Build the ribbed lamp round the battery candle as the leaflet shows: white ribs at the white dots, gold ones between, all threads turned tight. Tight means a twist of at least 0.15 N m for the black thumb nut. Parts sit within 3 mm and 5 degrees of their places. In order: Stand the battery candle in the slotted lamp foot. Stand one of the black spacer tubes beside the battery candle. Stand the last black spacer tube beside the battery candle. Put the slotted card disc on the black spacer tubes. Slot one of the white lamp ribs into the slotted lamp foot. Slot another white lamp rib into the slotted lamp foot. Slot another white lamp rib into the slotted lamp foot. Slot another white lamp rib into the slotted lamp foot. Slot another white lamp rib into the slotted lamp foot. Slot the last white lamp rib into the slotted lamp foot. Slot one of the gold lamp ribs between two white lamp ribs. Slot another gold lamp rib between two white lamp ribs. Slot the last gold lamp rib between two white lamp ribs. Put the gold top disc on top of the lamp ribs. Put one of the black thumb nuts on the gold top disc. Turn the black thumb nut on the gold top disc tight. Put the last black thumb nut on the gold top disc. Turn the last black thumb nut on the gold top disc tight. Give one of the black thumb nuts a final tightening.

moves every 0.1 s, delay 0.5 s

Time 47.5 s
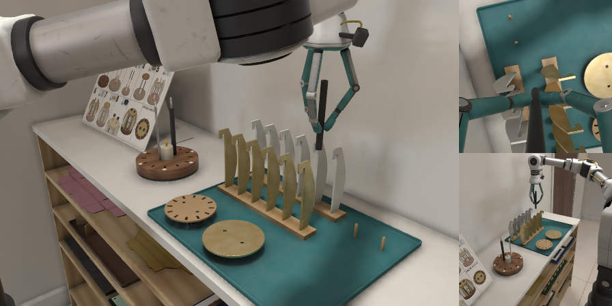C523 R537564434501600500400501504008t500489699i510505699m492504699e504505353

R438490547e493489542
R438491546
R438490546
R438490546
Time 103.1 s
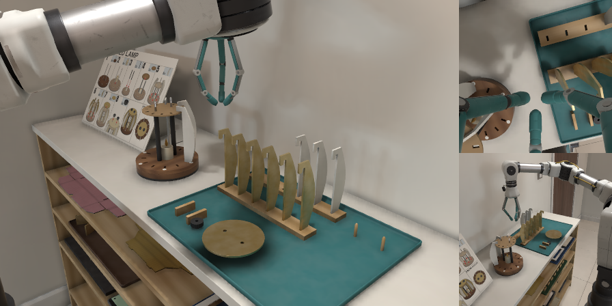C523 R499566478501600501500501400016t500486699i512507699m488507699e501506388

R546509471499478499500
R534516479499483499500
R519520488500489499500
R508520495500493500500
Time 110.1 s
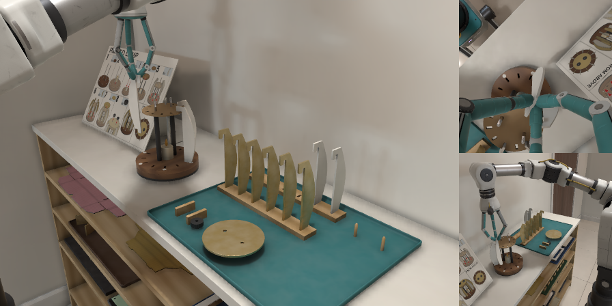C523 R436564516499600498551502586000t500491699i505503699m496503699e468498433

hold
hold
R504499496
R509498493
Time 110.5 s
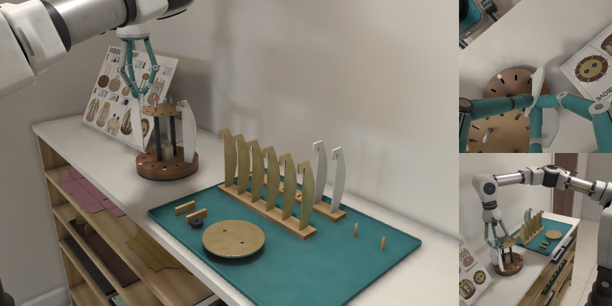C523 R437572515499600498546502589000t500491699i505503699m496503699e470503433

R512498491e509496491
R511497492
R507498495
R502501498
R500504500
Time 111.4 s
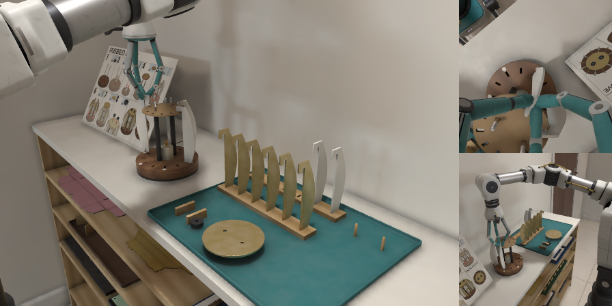C523 R442571512499600498545502589000t500491699i505503699m496503699e473501430

R499500497
hold
hold
hold
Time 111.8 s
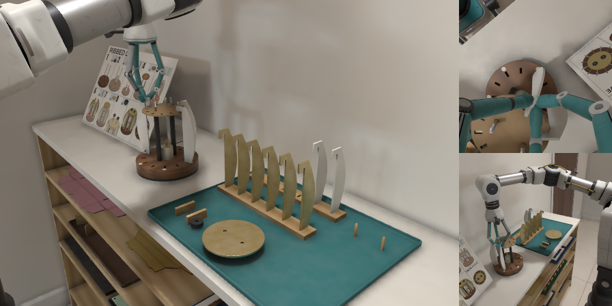C523 R442573512499600498545502589000t500491699i505503699m496503699e473502430

R499499499
R500500499
R500502499
R499503500
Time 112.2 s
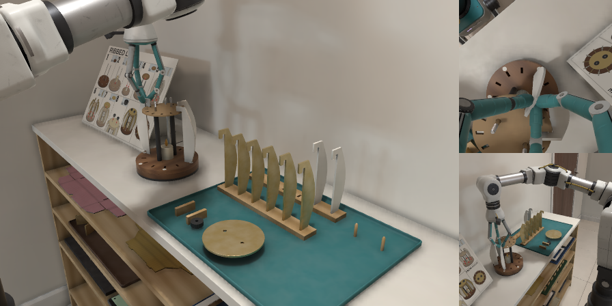C523 R442574511499600498546502589000t500491699i505503699m496503699e474502429

R498503500
hold
hold
hold
R499500500
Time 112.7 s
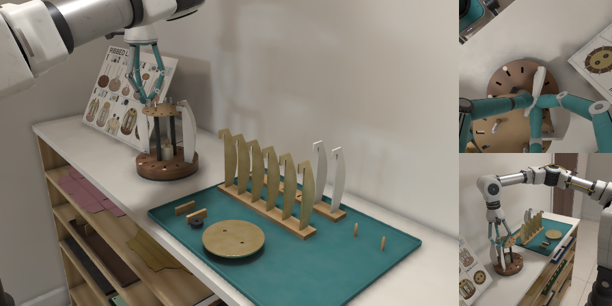C523 R442574511499600498545502589000t500491699i505503699m496503699e475503429

R499502500
hold
hold
hold
hold
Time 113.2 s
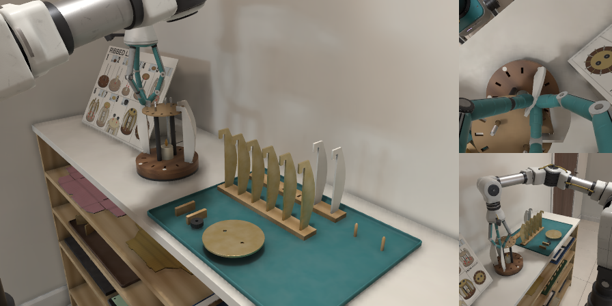C523 R442575511499600498545502589000t500491699i505503699m496503699e475503429

Rt500506498i493495497m507495497
Rt500501500i500500501m500500501
Rt500499500i501500500m499500500
Rt500498500i501501500m499501500
Ri502501499m498501499
Rt500498500i502501500
Rt500497500i503501500m497501500
Ri505502500m495502500
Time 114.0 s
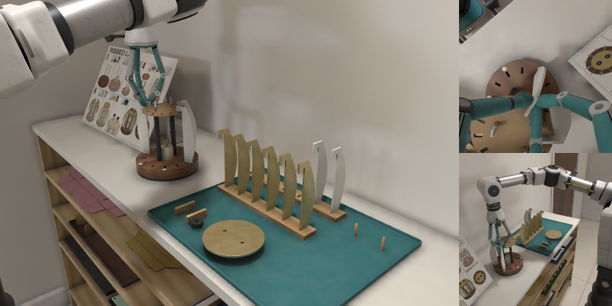C523 R442576511499600498545502589004t500489699i506505700m495504700e475503429

Rt500499500
Rm496502500
R498494500
R498484500i501500500
R501476498501501500500t500499500
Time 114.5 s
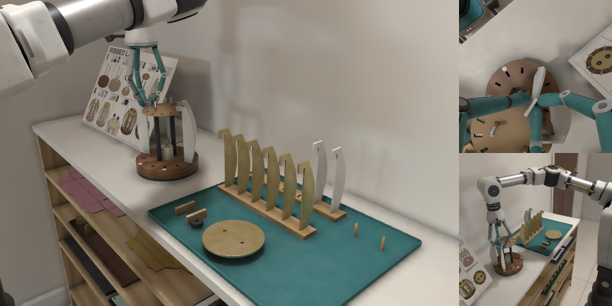C523 R442576511499600498545502589011t500486699i509506699m491506699e475503429

R505473496501504500500
R516475489500509500500
R529479480500515500500
R543486471500521499500
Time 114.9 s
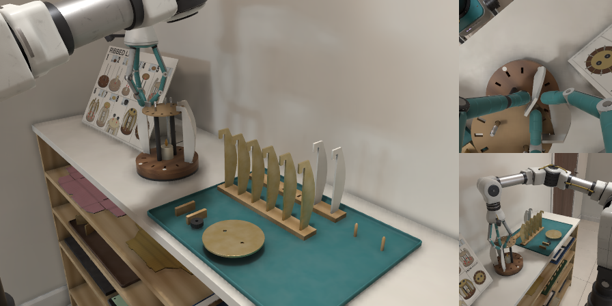C523 R442574511499600498545502589016t500486699i512507699m487508699e474502429

R554493464500527499500
R560499461500531499500
R563501459500534500500
R563503458499536500500e527499453
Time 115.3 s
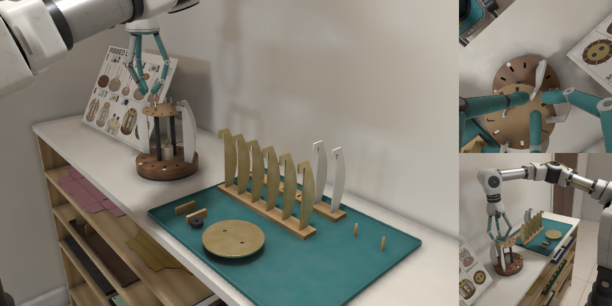C523 R447566508499600499553501585017t500485699i513507699m487508699e477498424

R563503458499538500500
R563503459500539499500
R563503459500540499500
R563503459500540499500
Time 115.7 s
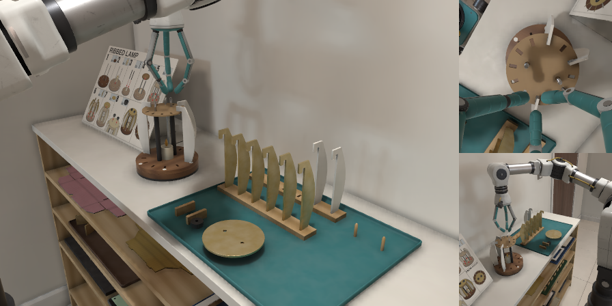C523 R467564496500600500579500562017t500485699i513507699m487508699e489497409

R563503459500540500500
R563503458500539500500e511504462
R563503458500538500500e509504465
R563502459500537499500e507504468
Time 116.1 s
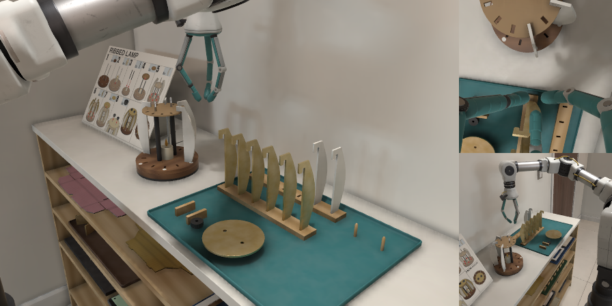C523 R490566481500600500598500520017t500485699i513507699m487508699e497497392

R562502459500536499500e506505472
R561503459500534499500
R559504461500531500500
R552505465500526500500
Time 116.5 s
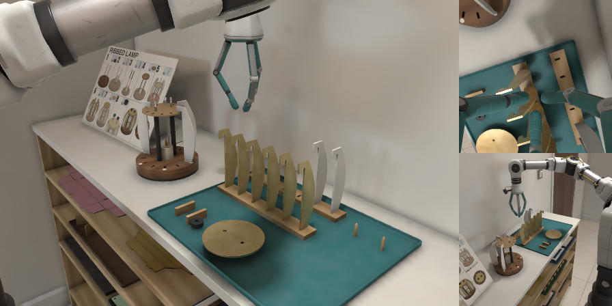C523 R512567467499600500596501474017t500485699i513507699m487508699e501499378

R542506472499520499500
R528508481499513499500
R515511490500507499500
R505511496500503499500
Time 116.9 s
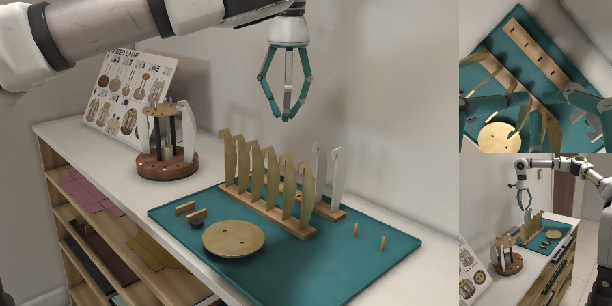C523 R534569454499600501578501437017t500485699i513507699m487508699e503500369

hold
R498502500
hold
hold
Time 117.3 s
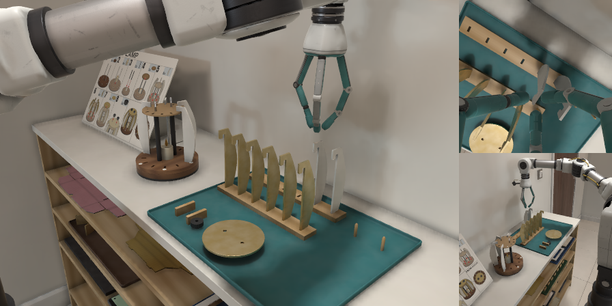C523 R546572446499600501565501424017t500485699i513507699m487508699e504503366

hold
R499506501t500499500i501501500m499500500
R499512501499500500500
R499516500
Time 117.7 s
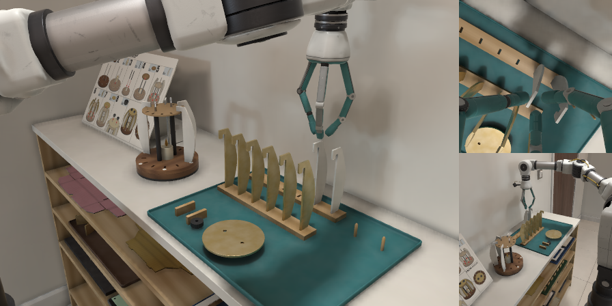C523 R546574445500600501564500423017t500485699i513507699m487508699e504504366

R499515500
R498509500
hold
hold
hold
